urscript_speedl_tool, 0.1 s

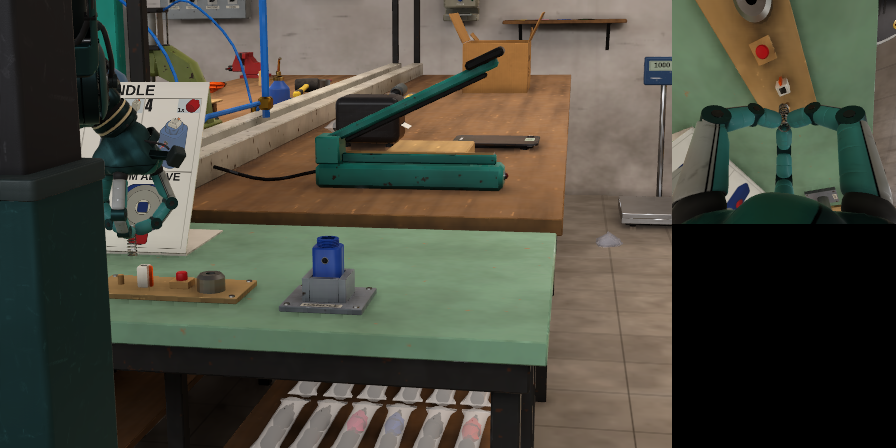R -290 317 1484, 0 100 0, -90 0 -44, 9, tips 0 -12 135, 11 6 135, -11 6 135. Base. Camera 393, 0 20 98, 100 2 0

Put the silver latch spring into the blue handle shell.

speedl(in_tool([0.175, -0.191, -0.070, 0.00, 0.00, 0.00]), a=5)
rq_move(255)
set_thumb([0.000, 0.000, 0.000])
set_index([0.000, 0.000, 0.000])
set_middle([0.000, 0.000, 0.000])
set_base([0.000, 0.000, 0.00])
